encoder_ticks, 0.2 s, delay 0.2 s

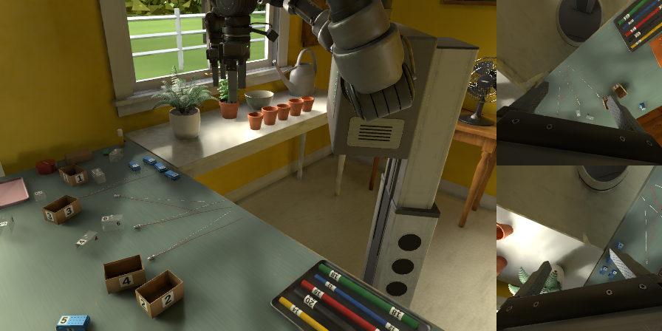R joints 127 40 -128 96 -76 26 140, 539 -372 340, -1 0 -100, 0 100 0, 110. L joints 153 7 -126 123 -34 41 -154, 382 80 425, 0 0 -100, 0 100 0, 110. Torso joints 783. Base. Camera 218 939 654, 14 -88 -46, -99 -16 1
3497,2506,592,3138,1189,2348,3635,110,3793,2132,611,3448,1658,2509,292,110,783,0,0,2048

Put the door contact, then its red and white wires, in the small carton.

3501,2515,592,3148,1188,2344,3637,110,3795,2128,616,3448,1658,2510,298,110,783,30,1,2090
